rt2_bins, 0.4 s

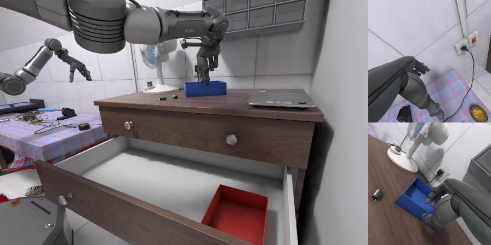R 689 -685 811, 30 4 -95, 80 53 27, 29, tips 18 32 148, 28 78 149, 7 79 149, -12 48 79, -25 46 71. L 728 265 831, 0 0 -100, -100 0 0, 114, tips 18 13 147, 25 -124 148, 5 -125 149, -15 -125 145, -33 -123 122. Camera -29 -967 864, 83 46 -30, 47 -88 -6

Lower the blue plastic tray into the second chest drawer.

0 128 128 107 129 127 128 202 128 130 127 128 126 128 128 128 128 128 128 127 128 129 128 128 128 128 128 128 128 0 128 128 128 128 128 128 128 128 128 128 128 128 128 128 128
